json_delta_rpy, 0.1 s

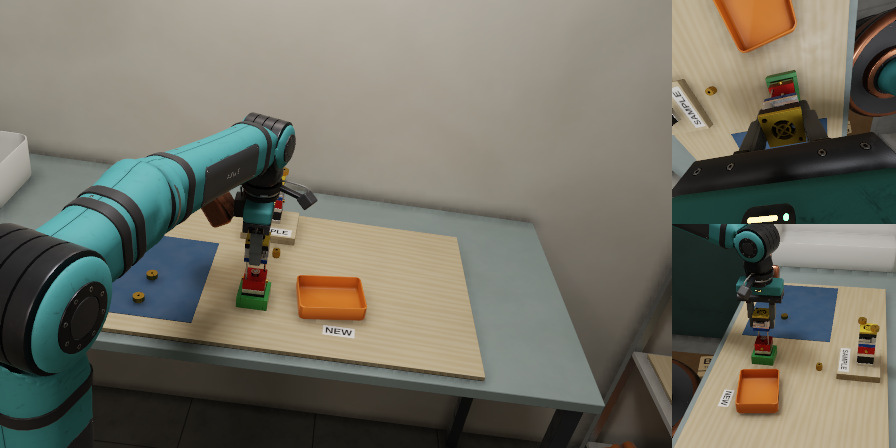R 619 -36 949, 0 0 -100, -97 -24 0, 42. Camera -322 -348 1652, 83 15 -53, 26 -96 13

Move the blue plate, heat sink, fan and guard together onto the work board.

{"arm": {"position": {"x": -0.1, "y": 0.3, "z": 0.8}, "grip": 0.29}}
